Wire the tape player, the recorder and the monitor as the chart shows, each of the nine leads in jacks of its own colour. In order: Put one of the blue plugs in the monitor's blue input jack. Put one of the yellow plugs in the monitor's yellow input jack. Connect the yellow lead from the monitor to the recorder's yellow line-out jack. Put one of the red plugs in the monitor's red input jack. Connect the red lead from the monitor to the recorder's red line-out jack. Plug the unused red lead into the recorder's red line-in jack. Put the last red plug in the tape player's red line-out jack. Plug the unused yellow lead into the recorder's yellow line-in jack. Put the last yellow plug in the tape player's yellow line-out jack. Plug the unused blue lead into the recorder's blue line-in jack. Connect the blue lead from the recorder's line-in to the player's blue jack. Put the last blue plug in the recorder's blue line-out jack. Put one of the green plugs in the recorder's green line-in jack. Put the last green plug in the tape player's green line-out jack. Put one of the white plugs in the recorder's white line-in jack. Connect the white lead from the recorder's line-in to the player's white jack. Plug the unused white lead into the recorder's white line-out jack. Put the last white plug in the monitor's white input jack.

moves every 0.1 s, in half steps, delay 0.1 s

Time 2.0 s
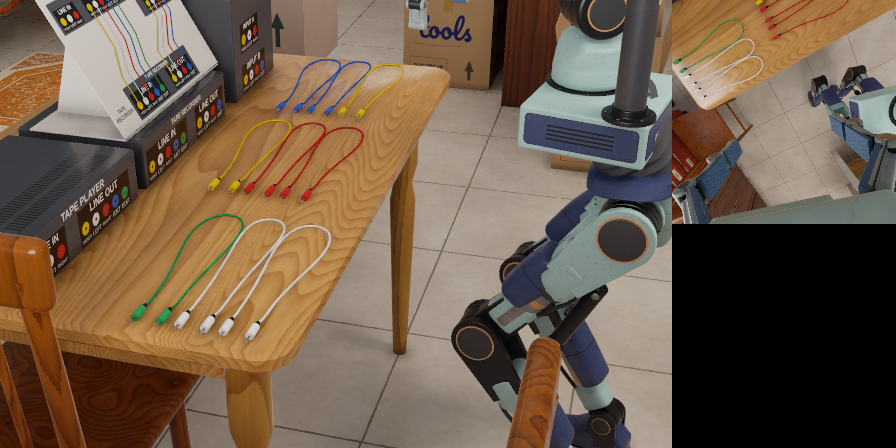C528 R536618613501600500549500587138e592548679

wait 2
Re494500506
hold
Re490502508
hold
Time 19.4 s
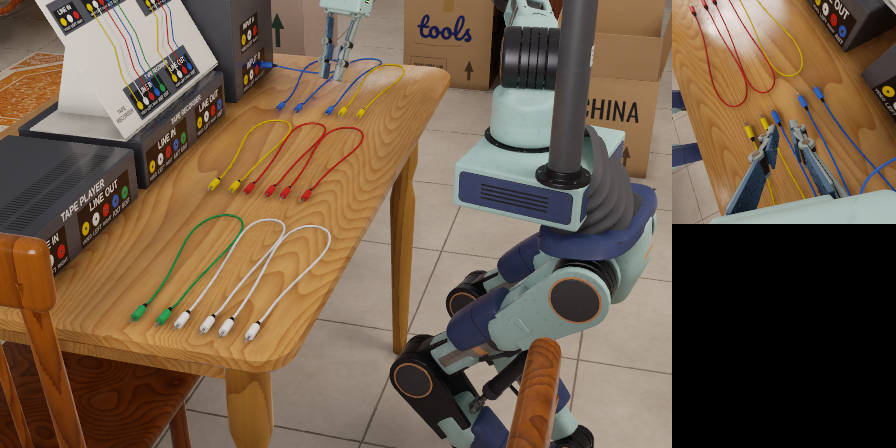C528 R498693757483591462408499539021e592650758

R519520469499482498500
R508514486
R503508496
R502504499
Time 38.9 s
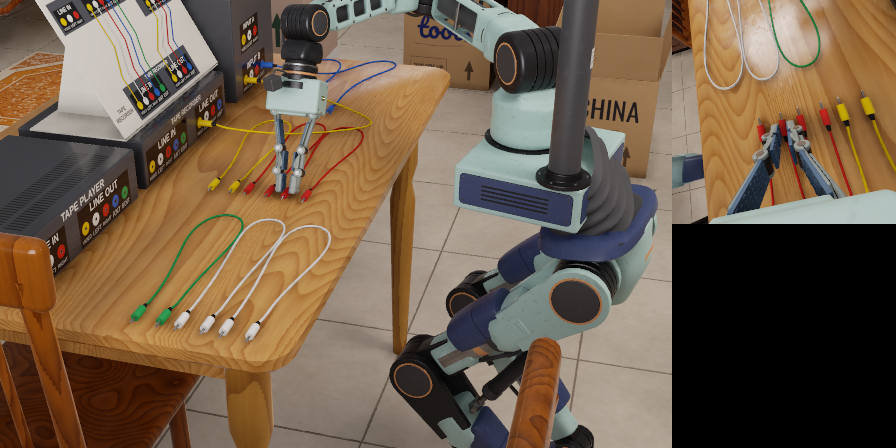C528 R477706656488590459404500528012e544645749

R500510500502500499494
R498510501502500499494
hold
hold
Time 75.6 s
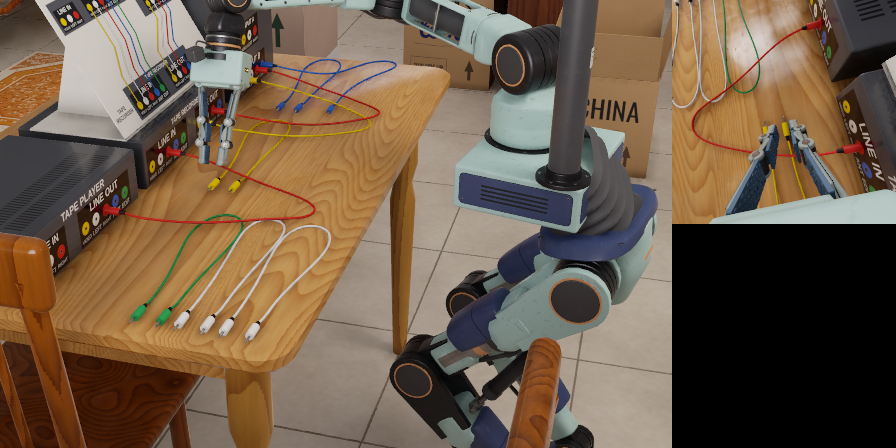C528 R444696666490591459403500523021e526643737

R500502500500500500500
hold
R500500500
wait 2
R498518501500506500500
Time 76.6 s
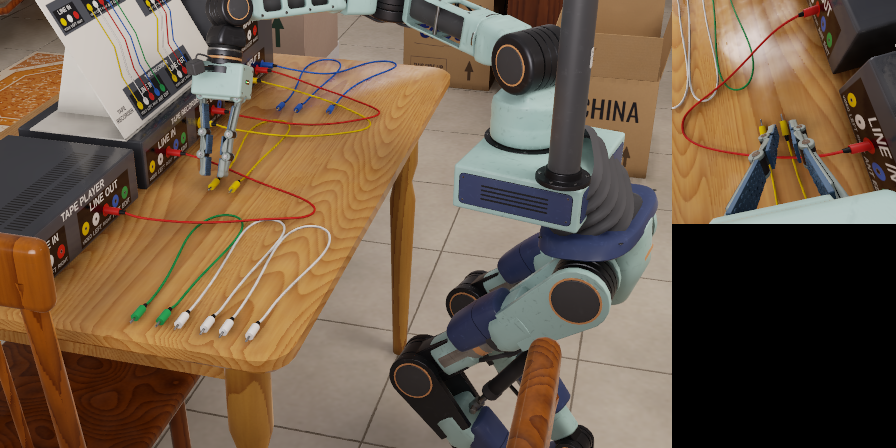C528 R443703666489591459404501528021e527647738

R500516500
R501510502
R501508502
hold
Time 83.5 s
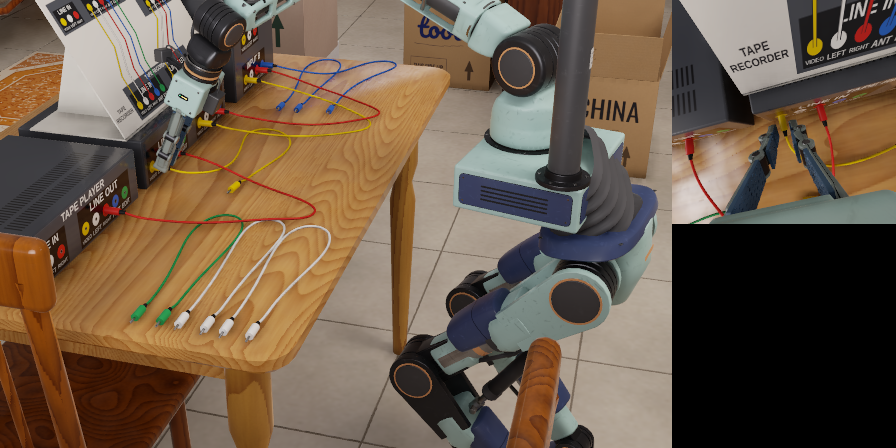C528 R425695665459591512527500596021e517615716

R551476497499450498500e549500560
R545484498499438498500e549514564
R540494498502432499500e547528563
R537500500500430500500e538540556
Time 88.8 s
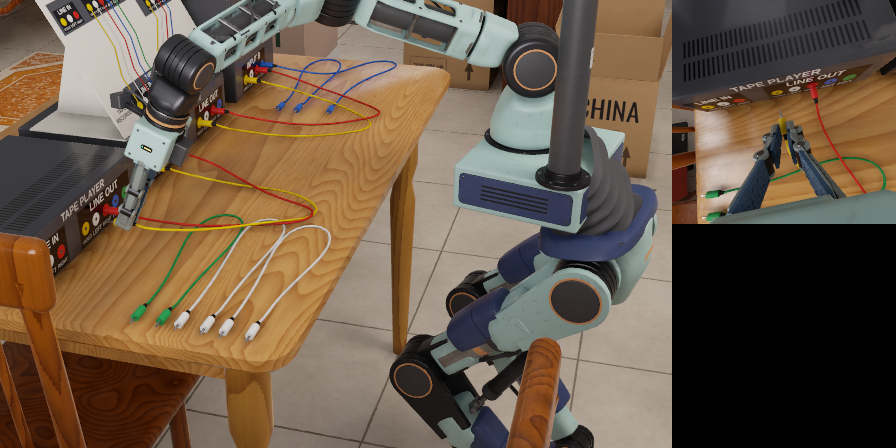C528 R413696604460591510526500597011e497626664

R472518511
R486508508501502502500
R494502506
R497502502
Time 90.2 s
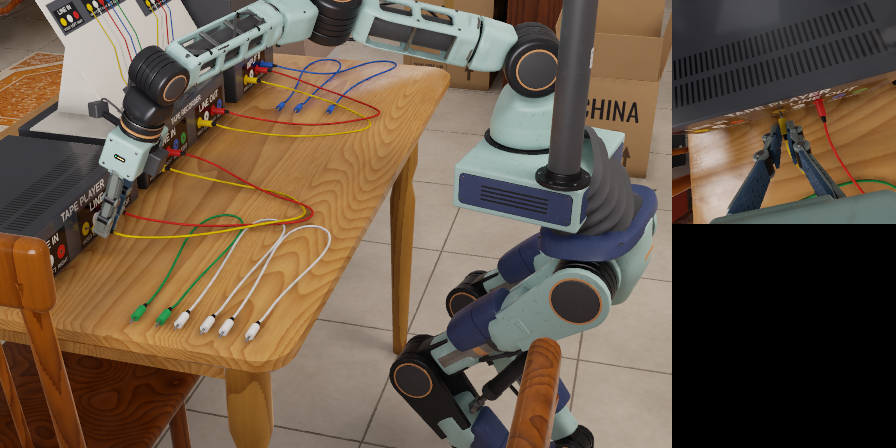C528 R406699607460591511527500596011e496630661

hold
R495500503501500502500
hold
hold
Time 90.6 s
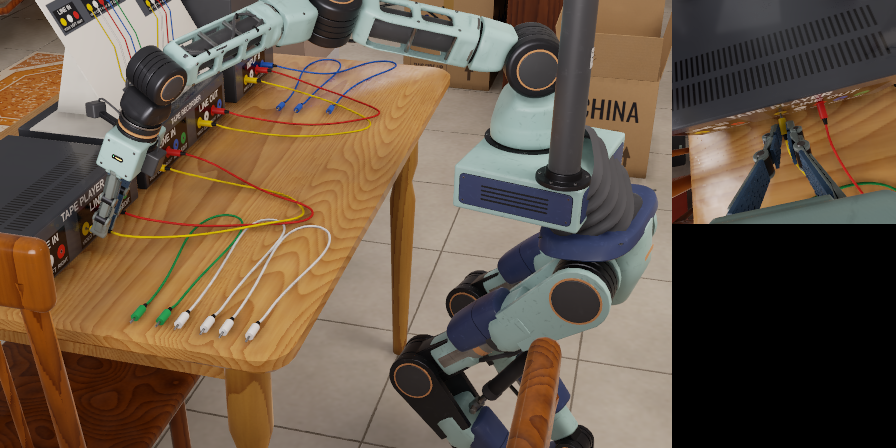C528 R406699607460591511526500597011e496630660

R489500504
R481500506
R479500507
R479502507
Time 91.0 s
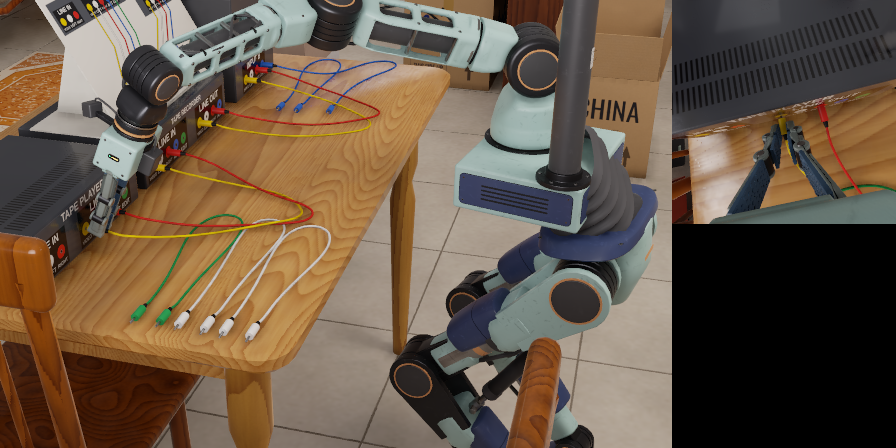C528 R404699607461591511526499596011e496631658

R479502507
hold
R495500503
R500500500
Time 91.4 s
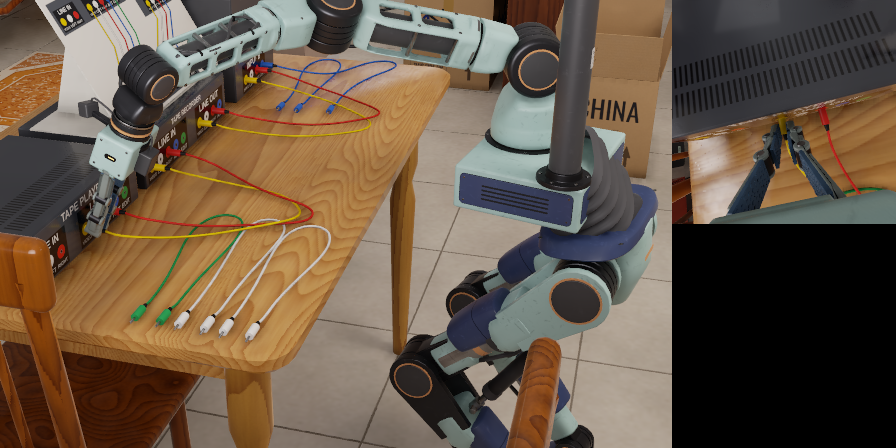C528 R403699607461591511526499596011e496632658

R504500500
R506500499
hold
hold
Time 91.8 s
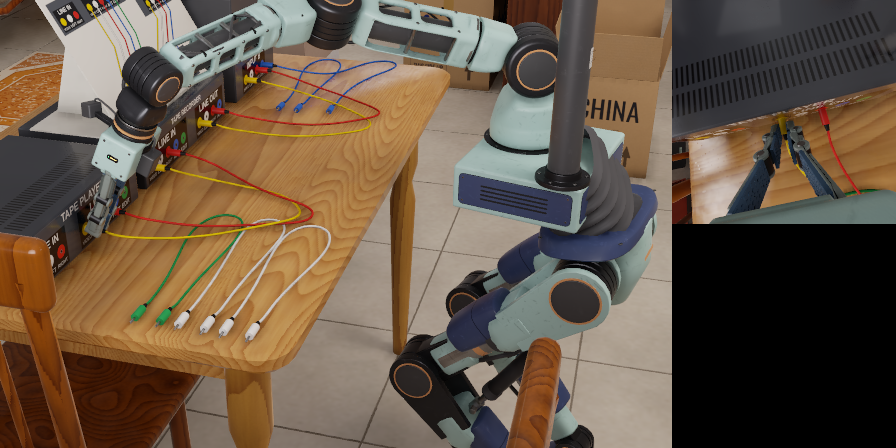C528 R403699608459590511526500597011e496630660

R504498500499500498510
hold
hold
hold
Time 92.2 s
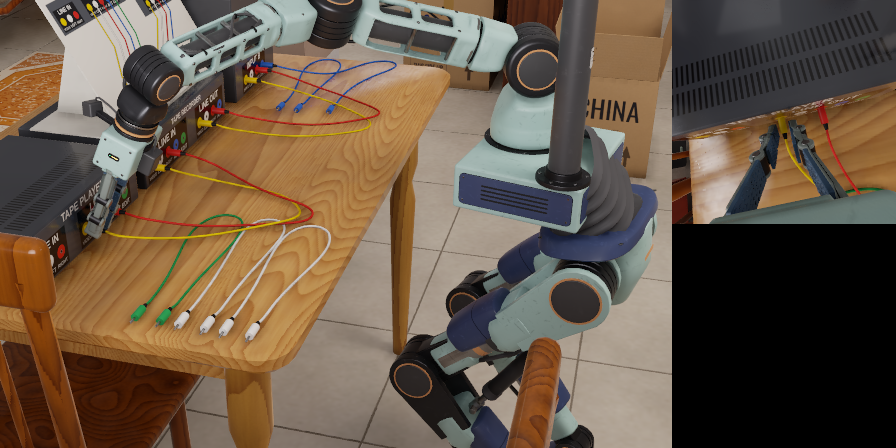C528 R404699608459591511526500597021e496630660

R503498498
R518482499
R535466506500498500500e505470534
R550458536500492500500e513454577
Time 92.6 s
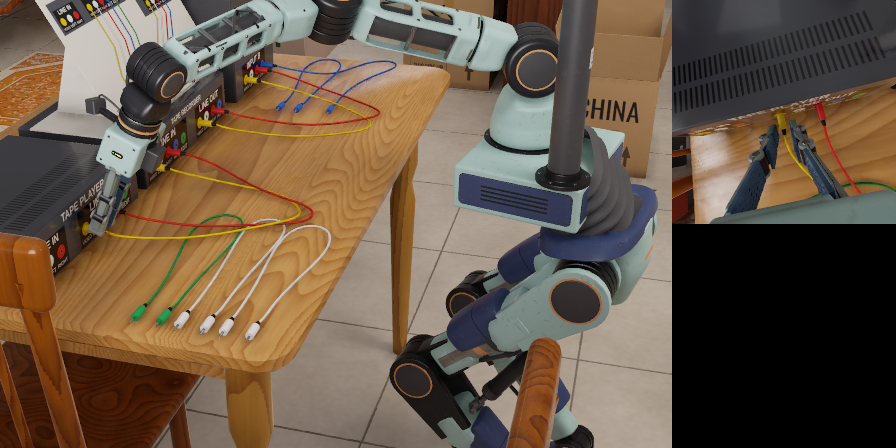C528 R407696607459591511526500597021e496629661

R557466574500486500500e523446615
R555478602500478500500e536450638
R550492614501472497500e546464644
R547500621501468497500e555478639
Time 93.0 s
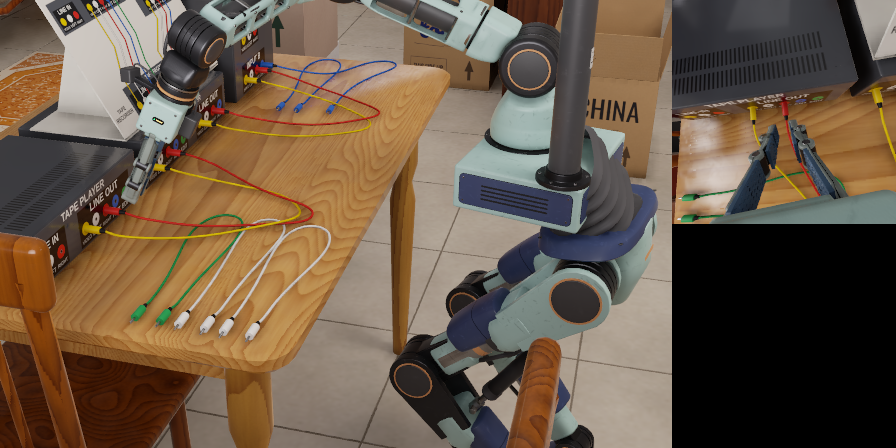C528 R420690627457590505511500599021e504616691

R546502623501466497500e565488638
R544500624501464497500e573498631
R545500626501462497500e581508624
R544502624499462498500e585522615
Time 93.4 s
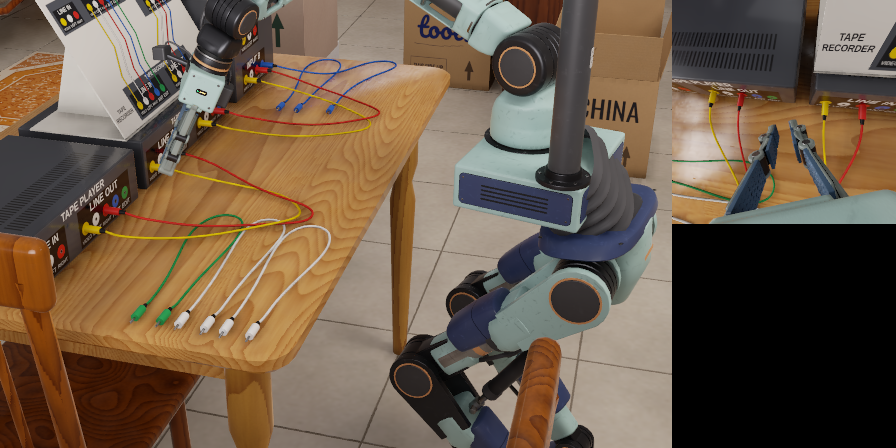C528 R430690653458590494484499599021e520615720

R544502624501460497500e587534607
R543502623501460497500e587542594
R545502626501458497500e586550585
R544502624499458498500e581554572
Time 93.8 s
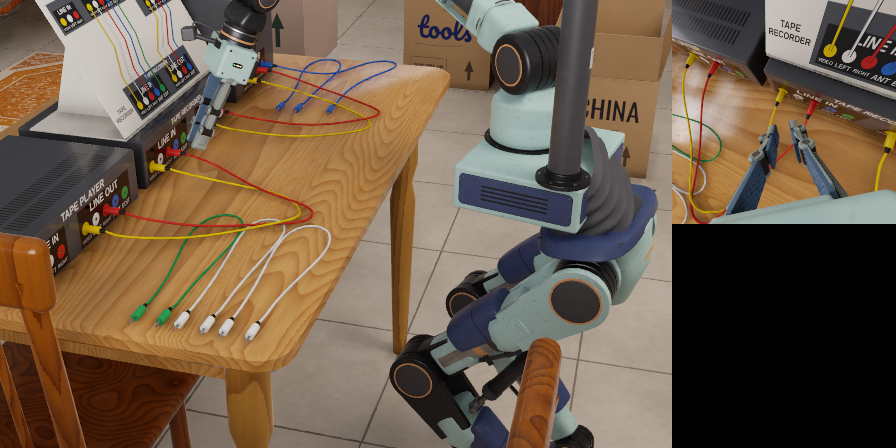C528 R440690680462591481455500589021e539624741

R541502619499458498500e572554556
R543504623502458499500e564554545
R544502624502458499500e553550534
R544502620501460497500e540540523
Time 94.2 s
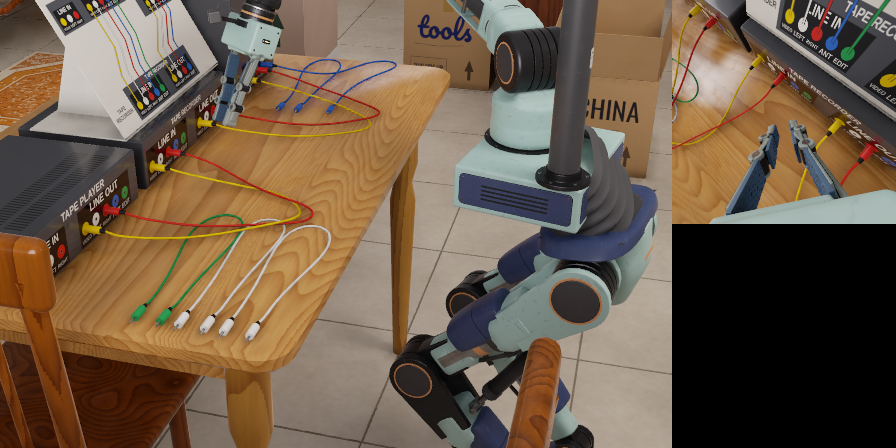C528 R448690702468590471432500574021e551633750

R543502618501462497500e529534516
R542502616501464497500e519526510
R541504619502464499500e506522506
R542506616502466499500e499516503
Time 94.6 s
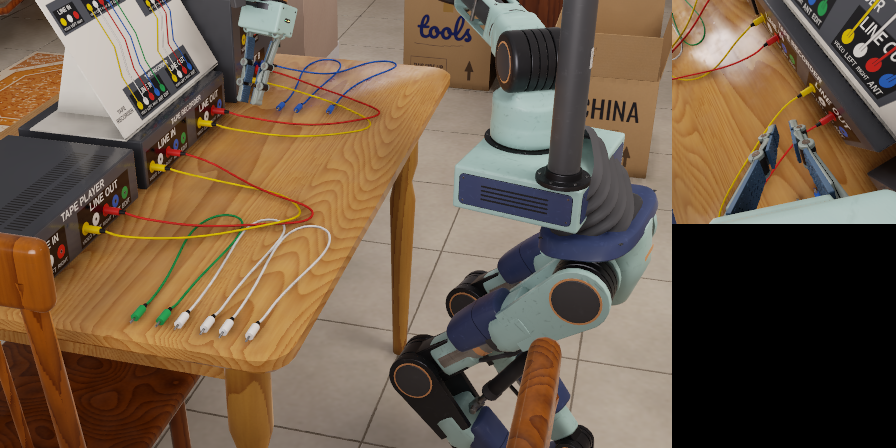C528 R457690728478590463414500552021e558641754

R544508615501470497500e493510499
R541514606501474497500e485508497
R535522592502480499500e483506498
R525526566502486499500e489508497
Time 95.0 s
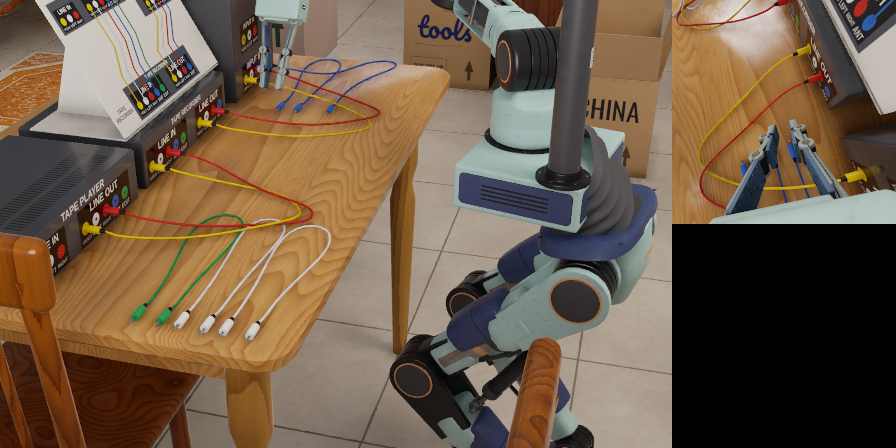C528 R467693754487590458405500531021e557645754

R518524545503492498500e490510499
R507518521
R502510508
R498506501
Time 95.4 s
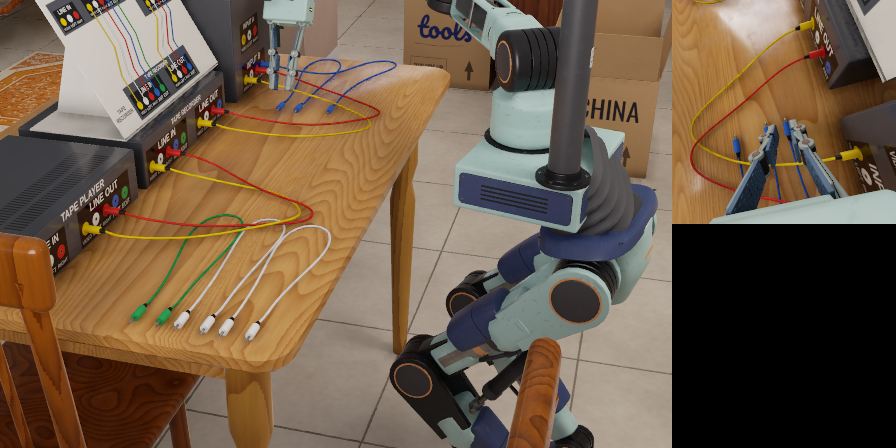C528 R469696760489590459404500527021e556646754

hold
hold
hold
R499518503
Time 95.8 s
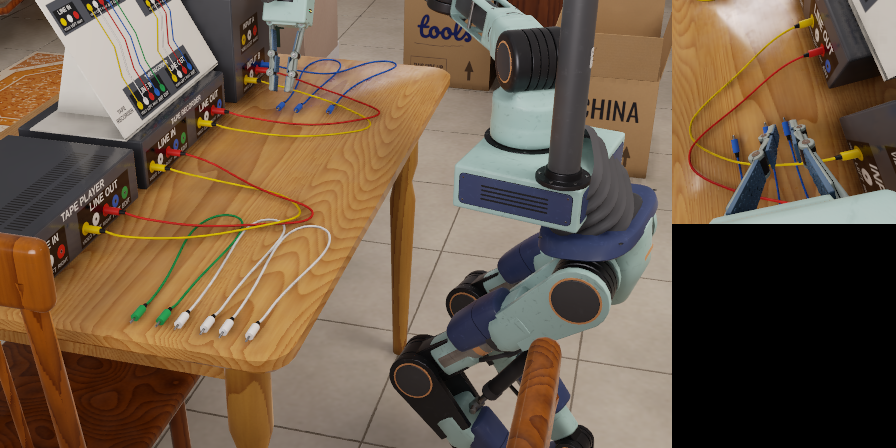C528 R469697760489591459404500527021e556646754

R498534505500502500500
R499538503
R500530500
R500524500
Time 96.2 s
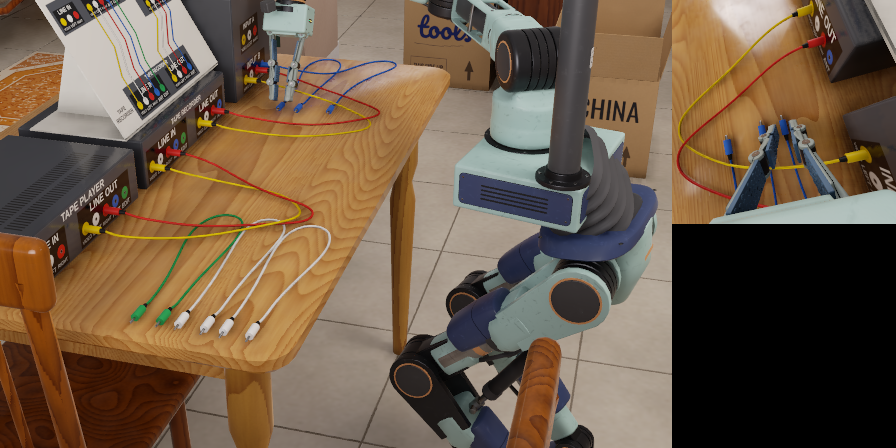C528 R469704760488591459404500528021e557649754

R499518503
R500510500
hold
R500508500502500499500
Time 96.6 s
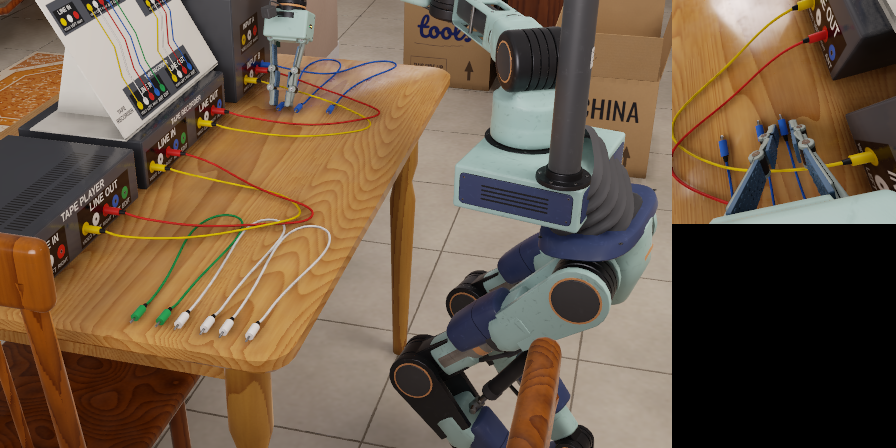C528 R469705760488591459404500528021e557650754

R500508500502500499490
R501508502502500499490
R501508502500500500490
R500508500500500500493
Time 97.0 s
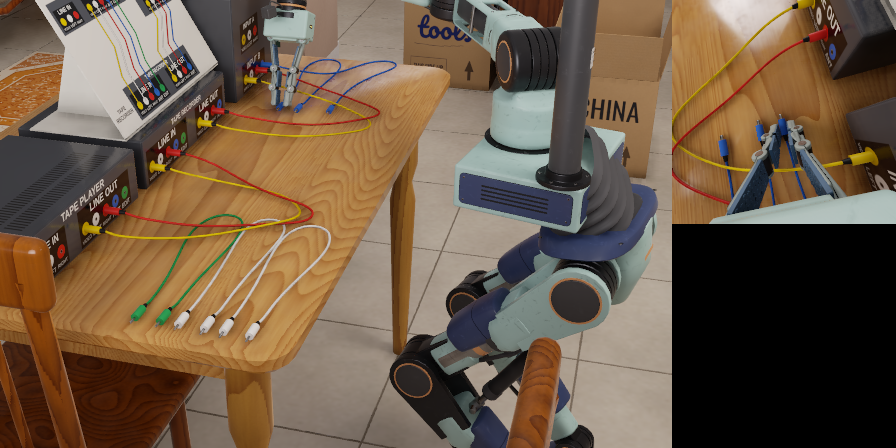C528 R469705761488591460404499528012e557650755

R500506500499500498494
R500506500499500498494
R500506500500500500494
hold
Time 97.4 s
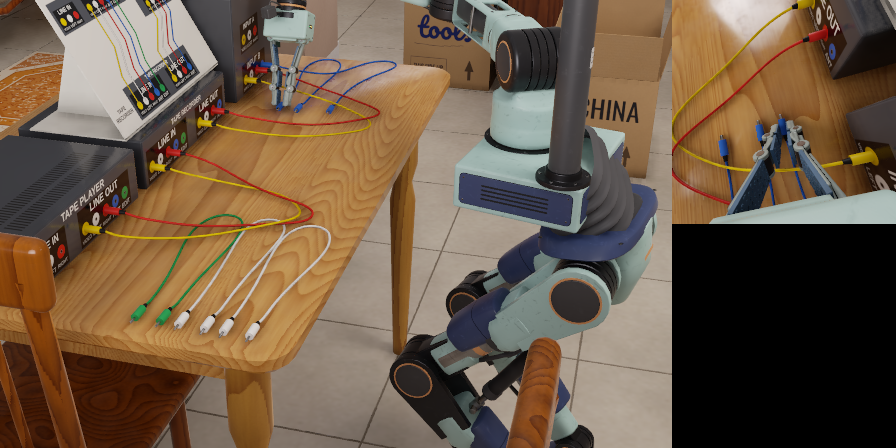C528 R469705761488591460404499528011e557650755

hold
hold
R499480498502504499500
R499452494502508499500e507478501
R493424472500522500500e523468503
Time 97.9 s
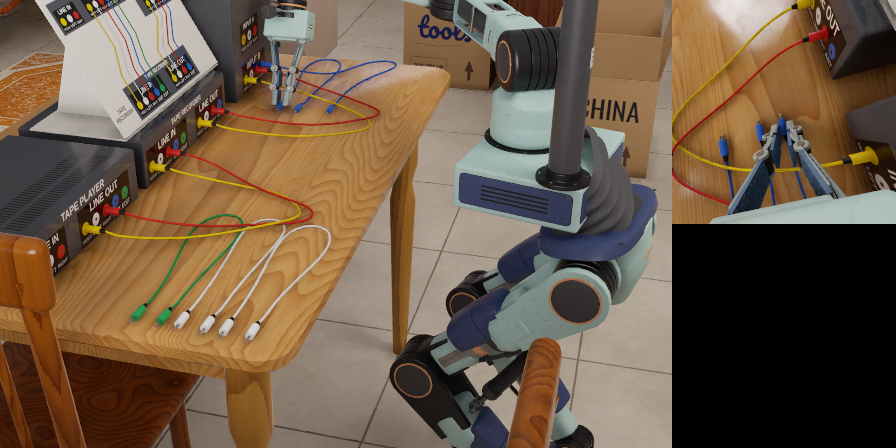C528 R468703760487591461405500530011e558648755

R487418448498536501500e538462506
R481436417498550501500e552462508
R475466393498558501500e551470506
R470488380498562501500e538472502
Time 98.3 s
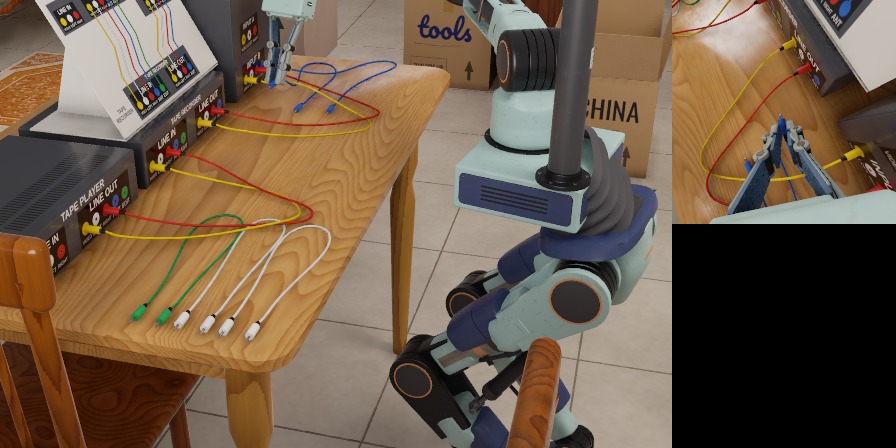C528 R465688747476591467418499557011e568640756

R468496376498566501500
R469500378497566502500
R470502380497566502500e483428477
R468502376497568502500e455420465
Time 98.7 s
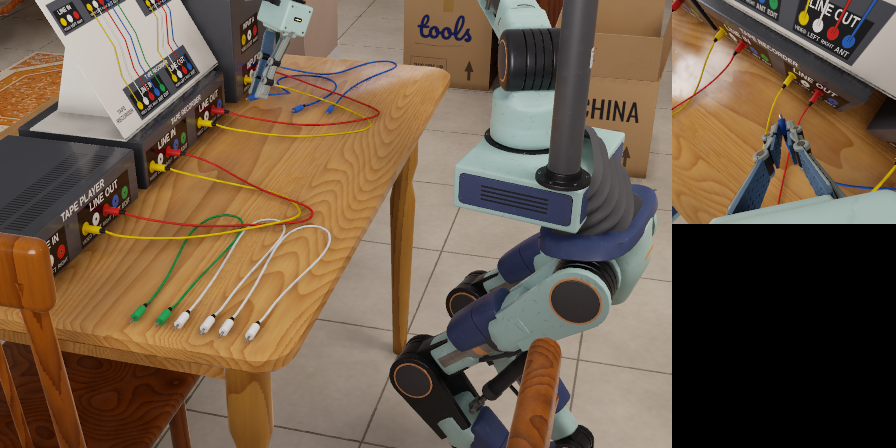C528 R460688724464591480448499586011e570631754

R464502374499568503500e427410447
R453510382499564503500e399418430
R437520395498560501500e378442421
R424532430498552501500e379478427
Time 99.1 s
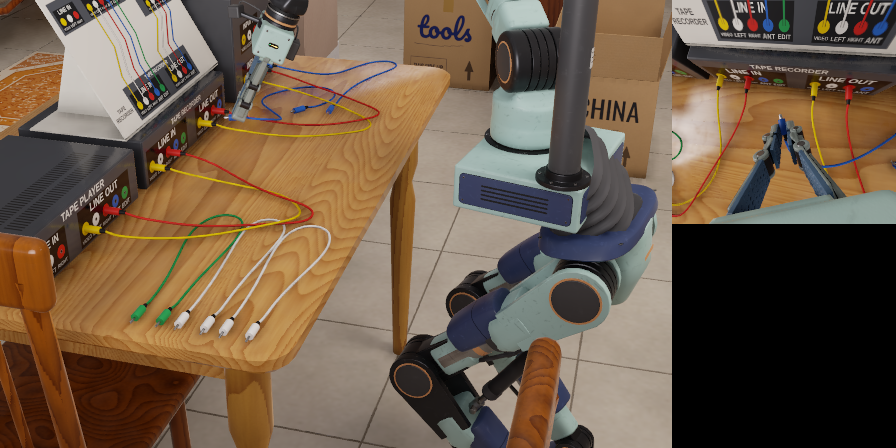C528 R450690695458591501501499600011e548610739

R422540468498540501500
R435536495498526501500
R454526507499514503500
R475514509499506503500
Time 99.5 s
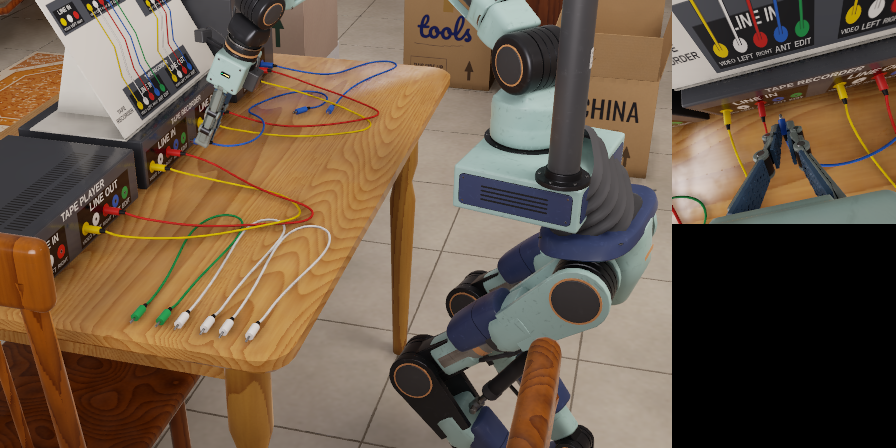C528 R436698688460591512527499596011e531612730

R486506508
hold
R498500501
hold
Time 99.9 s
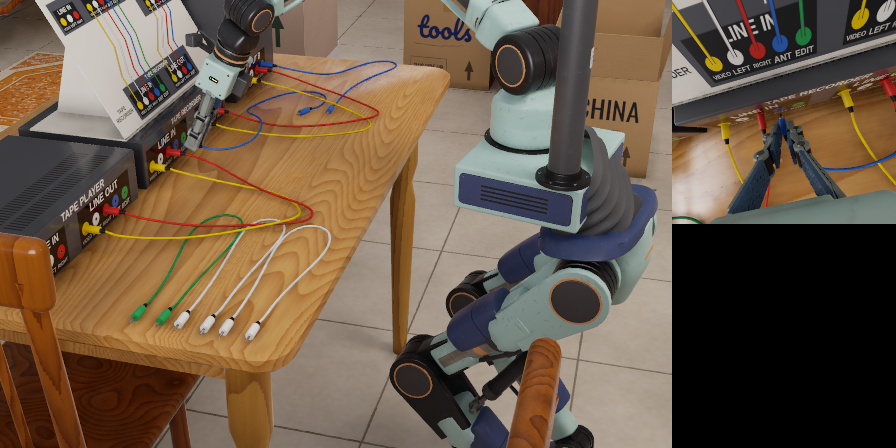C528 R433699689459591512528500596011e531613729

hold
R494500501
R488500502499500498500
R488500502
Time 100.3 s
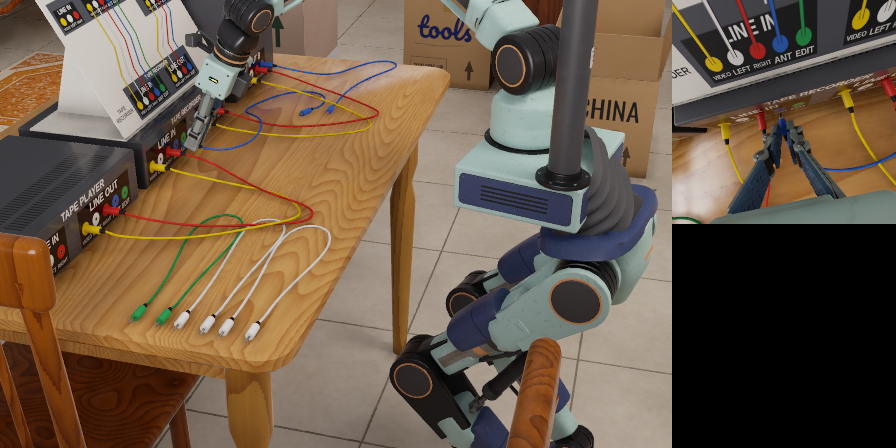C528 R432699689460591512528500596011e530614729

R489500504
R490500503
R490500503
R490500503
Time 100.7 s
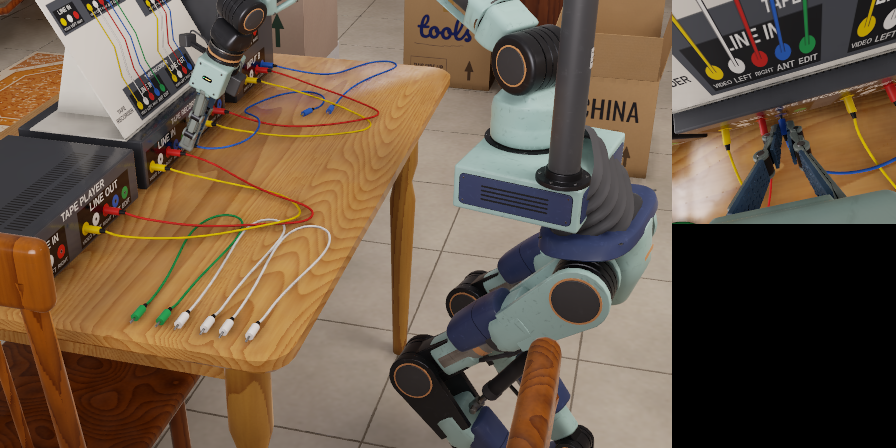C528 R430699690461591511528500596011e528615728

R492500502501500502500e497508502
hold
hold
R490500503
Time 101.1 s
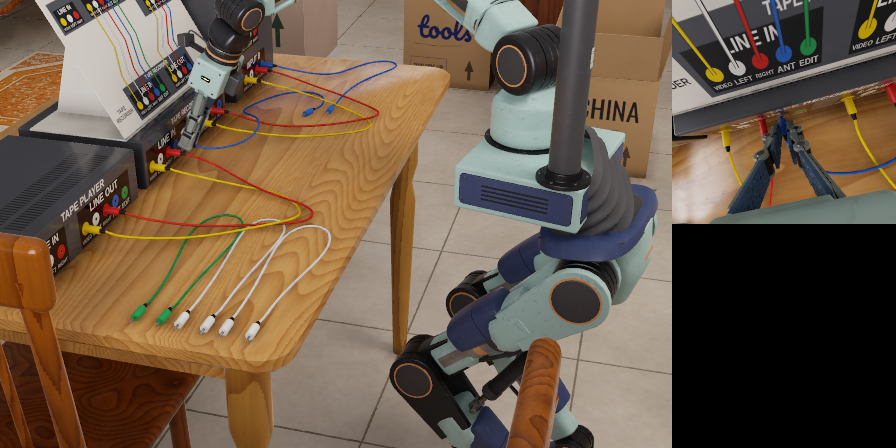C528 R430699690461591512528500596011e528615729

R486500503
R481500506
R476502506
R479502507
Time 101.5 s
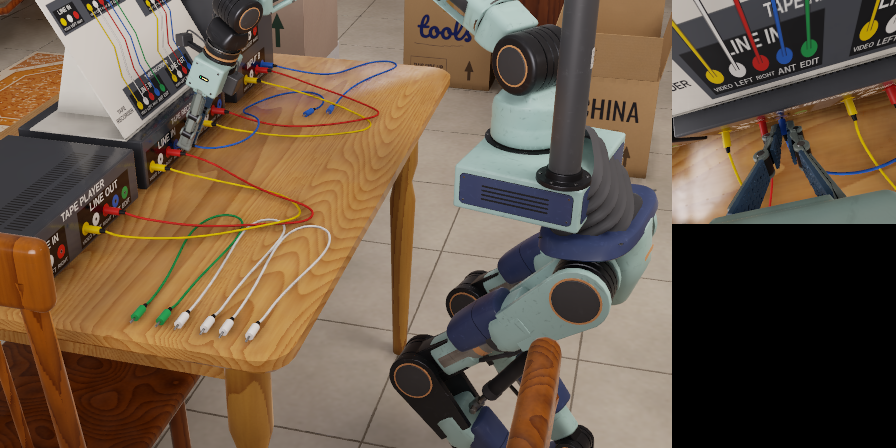C528 R429699690461592512528500596011e527616728

hold
R492500502
R498498501
R502498499
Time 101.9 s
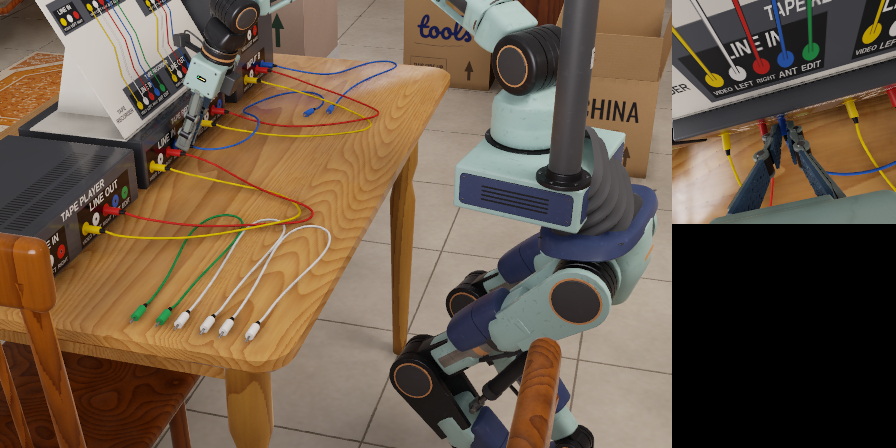C528 R428699690461591512528500596011e527616728

R503498498
hold
hold
R503498498500500500510
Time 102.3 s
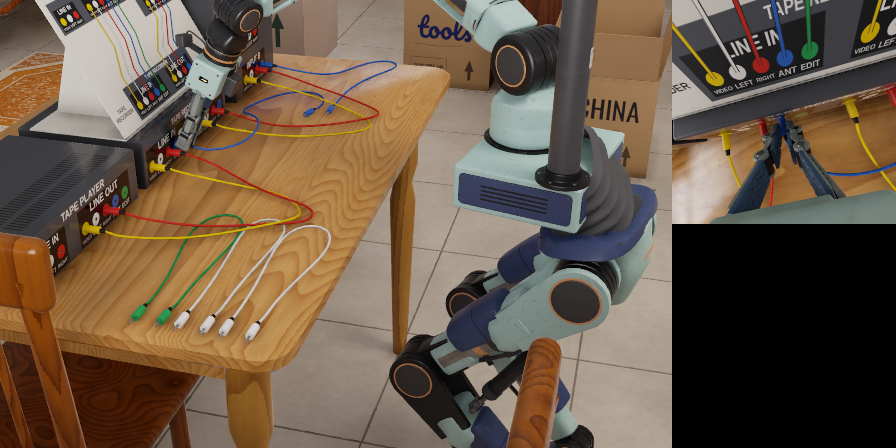C528 R428699690460591512528500596011e528615728

hold
hold
hold
R510490501
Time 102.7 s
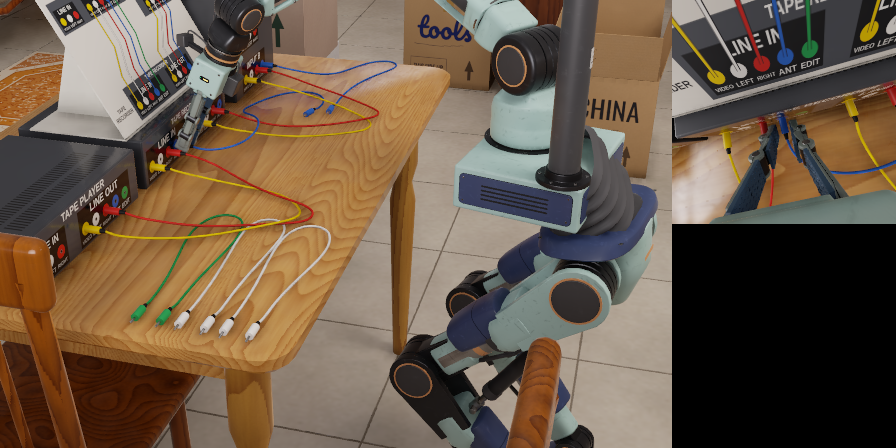C528 R429699690460591512528500596021e528615728

R527472499
R549462514500492500500e551476526
R572464542500476500500e589484553
R585474574499460498500e620504575
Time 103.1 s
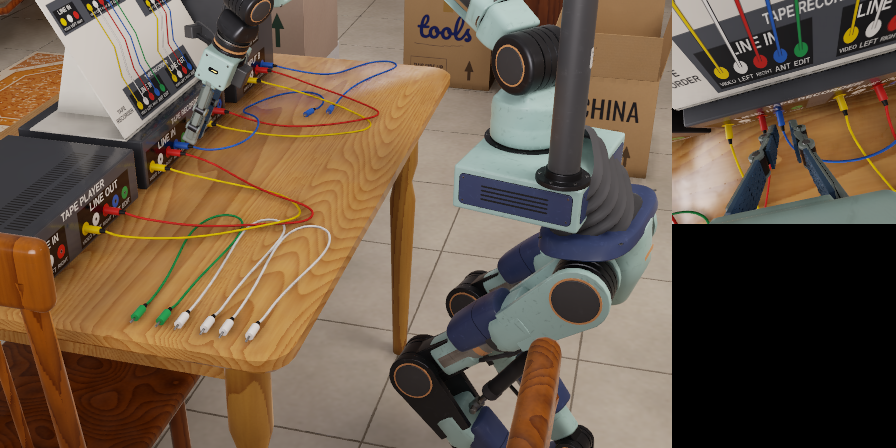C528 R435694691460591511526500597021e534611731

R586486592499446498500e634534584
R582498601499436498500e630562581
R576502600499432498500e616578568
R575502598502430499500e597584551
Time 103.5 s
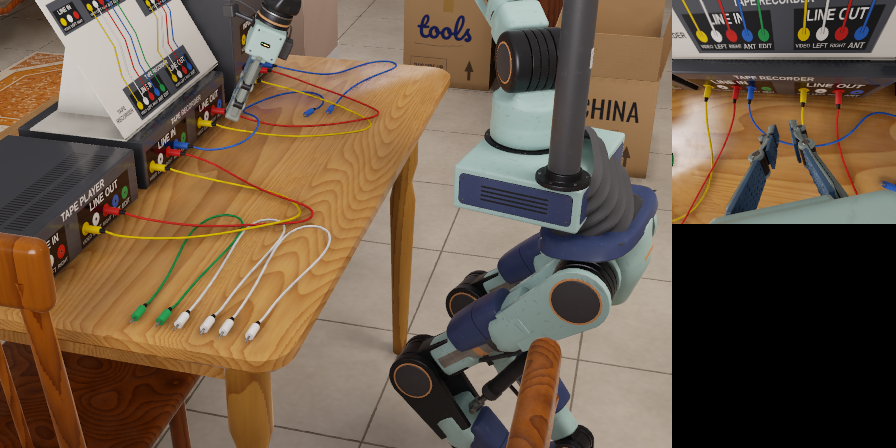C528 R452690709458591496490500599021e561617747

R570504594502432499500e575582536
R572504597499432498500e553578525
R572506597499432498500e537566516
R572512593499438498500e522554511
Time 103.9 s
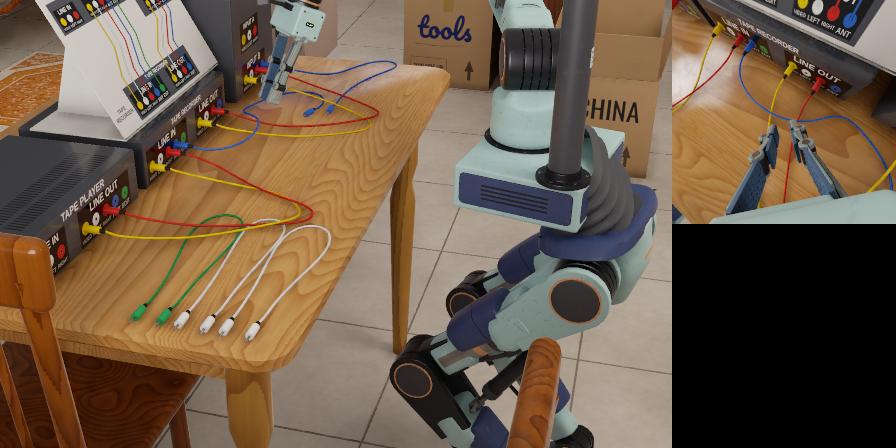C528 R470690732467591474438500578021e580638757

R568520586499446498500e513540507
R557526569501460497500e511526503
R540526547502478499500e508518502
R524522526502490499500e510514501
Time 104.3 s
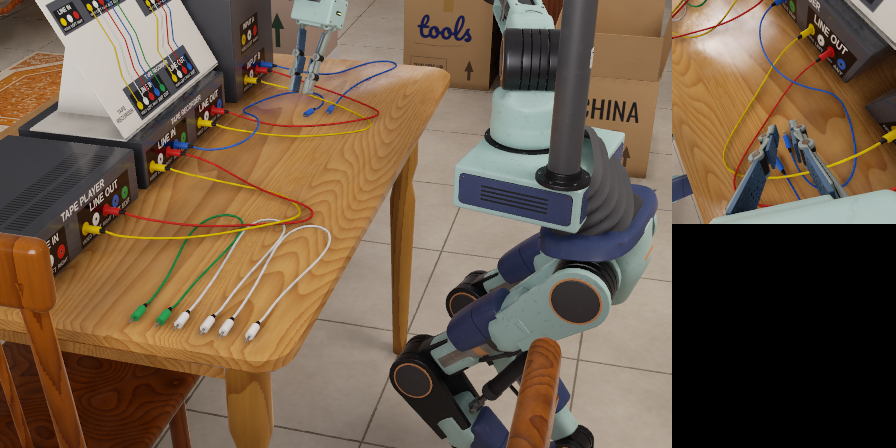C528 R483694748477590463414500552021e584645758

R510516510
R502508503
R500504500
R500502500
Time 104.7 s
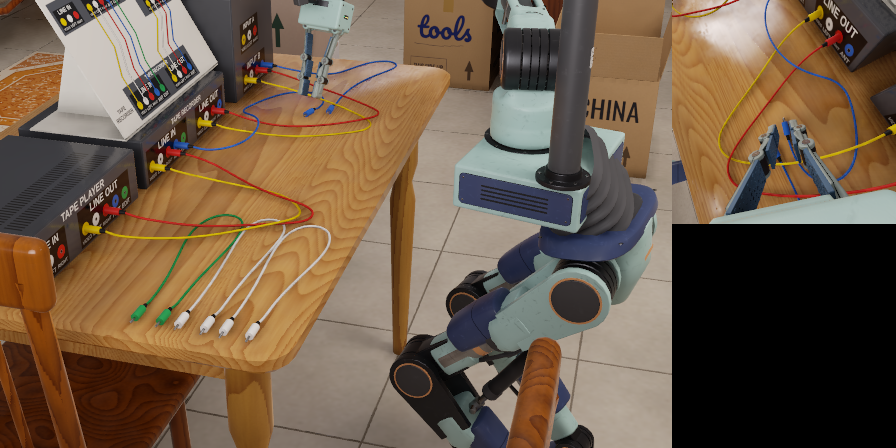C528 R485696750479591463413499549021e584646758

hold
hold
R500518500499500498500
R501534502
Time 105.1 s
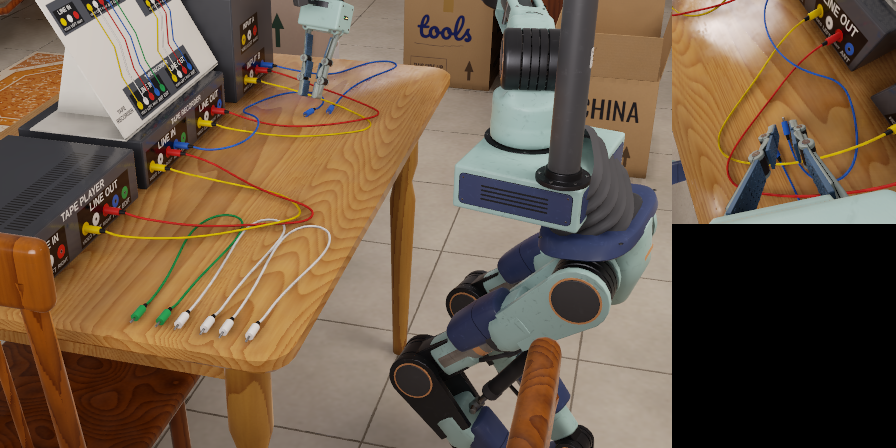C528 R485698750479591463413500550021e584646758

R501538502
R501530502502502499500
R500522500
R500518500500500500500e498514501
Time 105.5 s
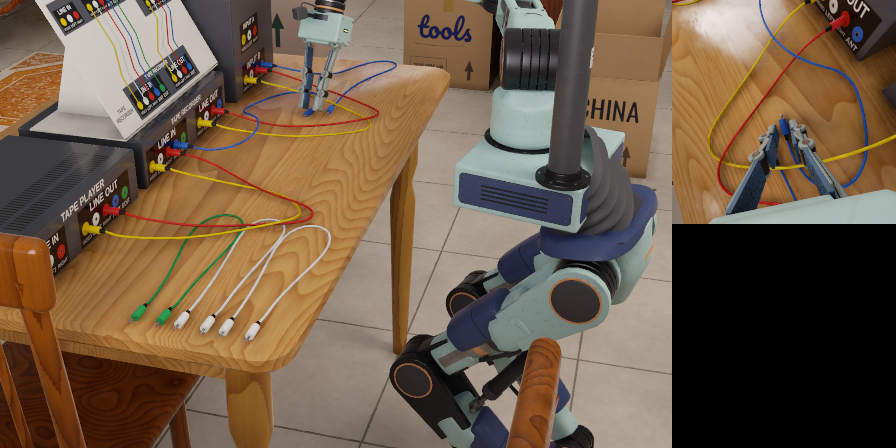C528 R485705750480591464414501550021e584649758

Re498514501
R500506500
R500506500500500500490
R500506500500500500490
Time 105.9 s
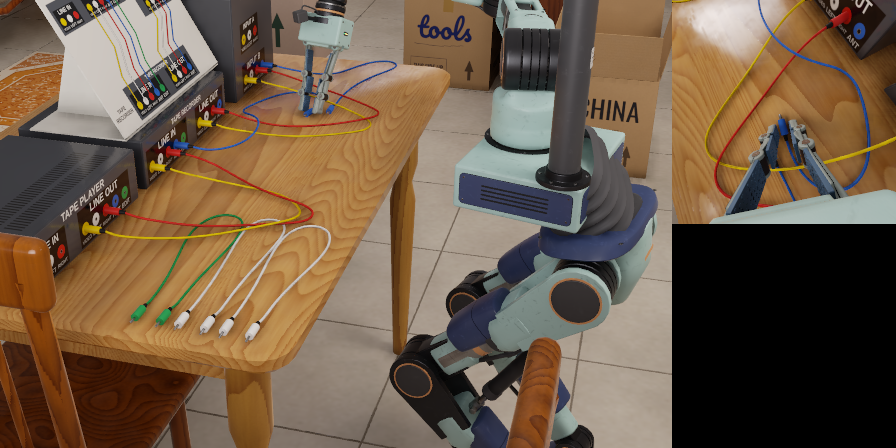C528 R485705751479591464413500550019e585650758

R500506500499500498490
R502506499499500498488
hold
hold
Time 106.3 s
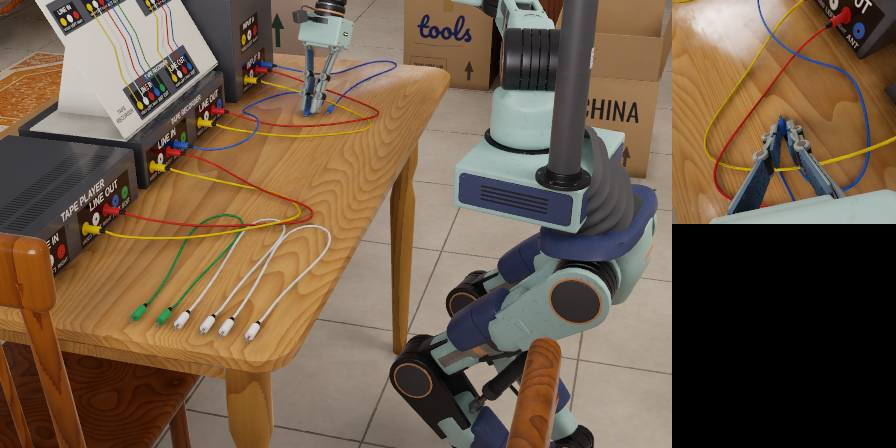C528 R485705751479591463413500550011e585650758

hold
hold
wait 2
R501478497
R499450494499504498500
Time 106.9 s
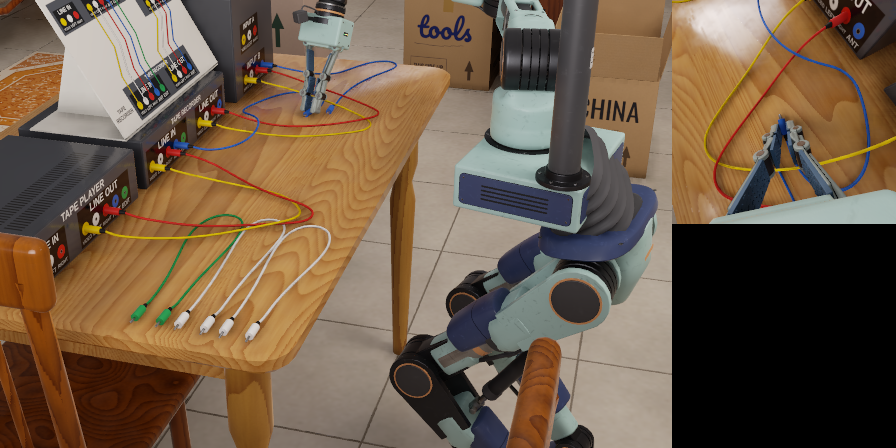C528 R485704751479591463414501550011e585649758

R489422472500512500500e498454497
R480418447500518500500e502454495
R465438417500524500500e494456494
R454468397500526500500e485464494
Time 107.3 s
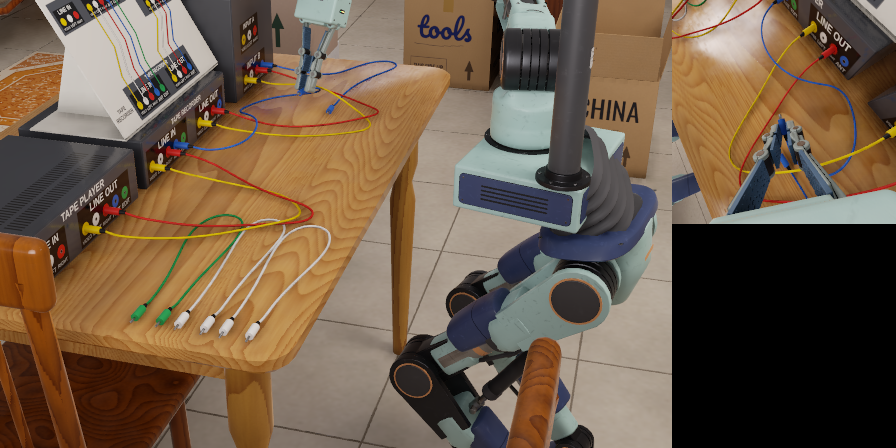C528 R481689740475591467421501561011e584639757

R450488386498528501500e474468494
R450498381499532503500e470464491
R449500380499534503500e458456487
R448500378499536503500e444448481
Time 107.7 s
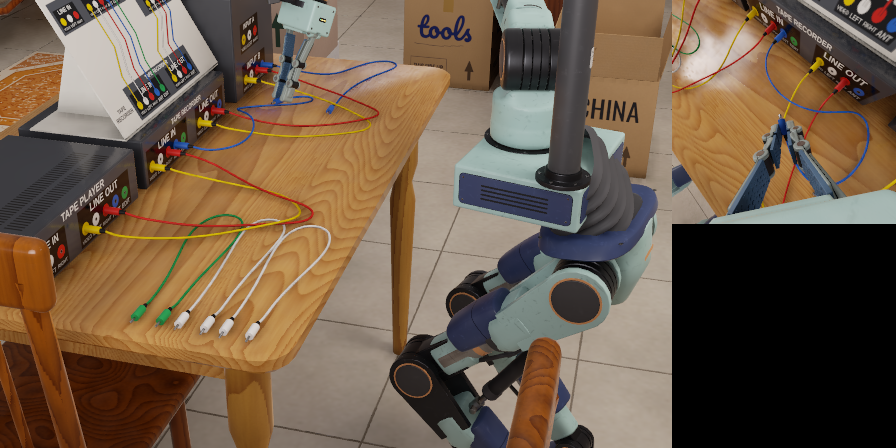C528 R470688714468591474437500578011e577630755

R448500382498536501500e433440473
R448502378498536501500e422434463
R449502380499536503500e412432448
R447500376499538503500e402432435
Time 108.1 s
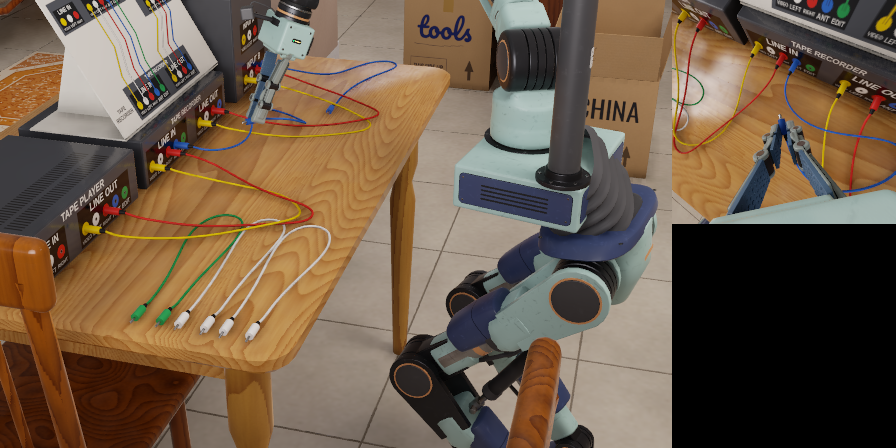C528 R459688689462591484461500592011e559616746

R448498378499538503500e396436420
R447500376499538503500e392444409
R448500378499536503500e394458401
R445500377498536501500e396472391
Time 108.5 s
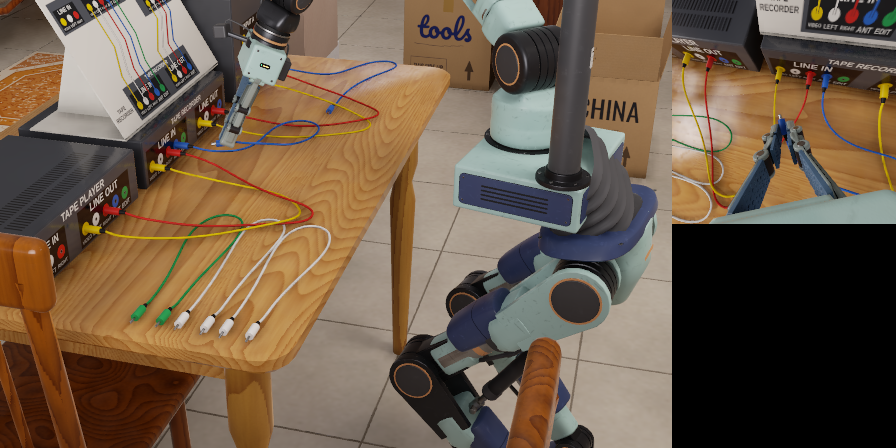C528 R448688663459591495488500599011e536604727

R446500379498534501500e399486385
R445502382499532503500e408500384
R437510391499530503500e412520384
R427520406499528503500e417538388
